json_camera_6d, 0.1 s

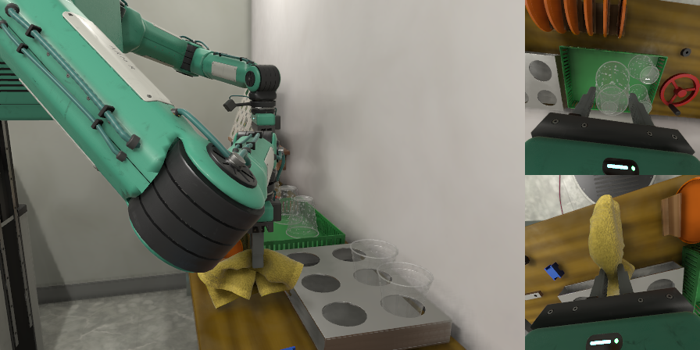R -11 159 802, 1 97 25, -14 -24 96, 18. L 2 -47 1135, 1 97 23, -15 -23 96, 59. Base. Camera 452, 0 -97 -23
{"right": {"position": [-0.011, 0.159, 0.802], "rotation": [-0.990, 0.043, -0.137, -0.143, -0.242, 0.960], "gripper": 0.018}, "left": {"position": [0.002, -0.047, 1.135], "rotation": [-0.988, 0.041, -0.149, -0.154, -0.228, 0.961], "gripper": 0.059}, "base": [0.000, 0.000, 0.000]}

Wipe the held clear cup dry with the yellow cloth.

{"right": {"position": [-0.010, 0.138, 0.796], "rotation": [-0.989, 0.037, -0.140, -0.145, -0.240, 0.960], "gripper": 0.009}, "left": {"position": [0.002, -0.047, 1.135], "rotation": [-0.988, 0.041, -0.149, -0.154, -0.228, 0.961], "gripper": 0.057}, "base": [0.000, 0.000, 0.000]}
